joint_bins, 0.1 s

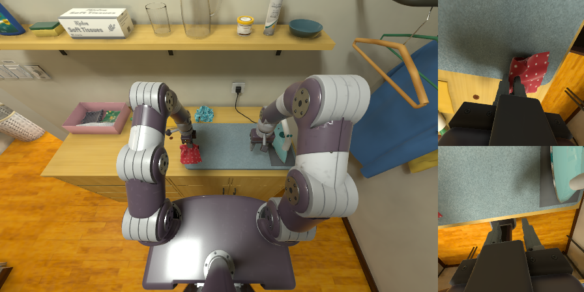R joints -1 11 25 111 -1 33 -1, 392 -187 1071, 0 0 -100, 3 -100 0, 46. L joints -3 43 11 98 0 28 -87, 474 166 972, -1 0 -100, -100 0 1, 12. Torso joints 816. Base. Head 0 57. Camera 12 0 1679, 54 0 -84, 0 -100 0

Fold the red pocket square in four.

128 128 128 128 128 128 128 125 128 123 128 132 128 129 128 20 128 128 128 128 128 128
